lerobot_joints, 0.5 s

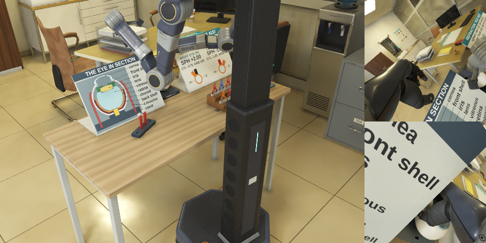R joints -12 38 -49 49 -1 -52 52, 561 63 101, -1 -2 -100, 99 14 -1, 5, tips 16 33 125, 16 61 126, 6 45 65, -10 42 57, -21 41 52. L joints 26 21 -1 110 46 -89 -39, 502 230 373, 32 -20 -93, -79 49 -37, 21, tips 15 -22 125, 16 -72 126, 6 -43 74, -10 -40 66, -21 -39 59. Torso joints 780. Base. Camera -973 886 891, 71 -46 -52, -56 -83 -2
{"right_j1.pos": -11.6, "right_j2.pos": 38.3, "right_j3.pos": -49.3, "right_j4.pos": 49.0, "right_j5.pos": -0.6, "right_j6.pos": -52.5, "right_j7.pos": 51.8, "right_grip.pos": 5, "right_thumb_x.pos": 15.9, "right_thumb_y.pos": 32.8, "right_thumb_z.pos": 124.7, "right_index_x.pos": 16.0, "right_index_y.pos": 61.0, "right_index_z.pos": 125.9, "right_middle_x.pos": 6.5, "right_middle_y.pos": 45.0, "right_middle_z.pos": 64.9, "right_ring_x.pos": -9.8, "right_ring_y.pos": 42.3, "right_ring_z.pos": 57.0, "right_little_x.pos": -21.3, "right_little_y.pos": 41.1, "right_little_z.pos": 52.3, "left_j1.pos": 25.9, "left_j2.pos": 20.6, "left_j3.pos": -0.9, "left_j4.pos": 110.2, "left_j5.pos": 46.3, "left_j6.pos": -88.9, "left_j7.pos": -39.3, "left_grip.pos": 22, "left_thumb_x.pos": 15.2, "left_thumb_y.pos": -22.1, "left_thumb_z.pos": 124.8, "left_index_x.pos": 15.5, "left_index_y.pos": -72.0, "left_index_z.pos": 126.0, "left_middle_x.pos": 6.3, "left_middle_y.pos": -43.4, "left_middle_z.pos": 74.3, "left_ring_x.pos": -10.1, "left_ring_y.pos": -40.0, "left_ring_z.pos": 65.9, "left_little_x.pos": -21.2, "left_little_y.pos": -39.2, "left_little_z.pos": 59.3, "t1.pos": 779.7, "forward.pos": 0.0, "left.pos": 0.0, "turn_left.pos": 0.0}

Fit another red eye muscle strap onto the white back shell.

{"right_j1.pos": -11.6, "right_j2.pos": 38.3, "right_j3.pos": -49.3, "right_j4.pos": 49.1, "right_j5.pos": -0.7, "right_j6.pos": -52.5, "right_j7.pos": 51.8, "right_grip.pos": 10, "right_thumb_x.pos": 15.8, "right_thumb_y.pos": 29.1, "right_thumb_z.pos": 124.9, "right_index_x.pos": 15.6, "right_index_y.pos": 63.9, "right_index_z.pos": 126.3, "right_middle_x.pos": 6.4, "right_middle_y.pos": 45.0, "right_middle_z.pos": 64.8, "right_ring_x.pos": -9.9, "right_ring_y.pos": 42.5, "right_ring_z.pos": 56.7, "right_little_x.pos": -20.9, "right_little_y.pos": 41.1, "right_little_z.pos": 52.4, "left_j1.pos": 25.9, "left_j2.pos": 20.6, "left_j3.pos": -0.9, "left_j4.pos": 110.2, "left_j5.pos": 46.3, "left_j6.pos": -88.9, "left_j7.pos": -39.3, "left_grip.pos": 22, "left_thumb_x.pos": 15.4, "left_thumb_y.pos": -21.4, "left_thumb_z.pos": 124.7, "left_index_x.pos": 15.5, "left_index_y.pos": -71.9, "left_index_z.pos": 126.0, "left_middle_x.pos": 6.2, "left_middle_y.pos": -43.5, "left_middle_z.pos": 73.8, "left_ring_x.pos": -10.2, "left_ring_y.pos": -40.0, "left_ring_z.pos": 65.5, "left_little_x.pos": -21.6, "left_little_y.pos": -39.0, "left_little_z.pos": 59.3, "t1.pos": 779.7, "forward.pos": 0.1, "left.pos": 0.1, "turn_left.pos": 0.0}
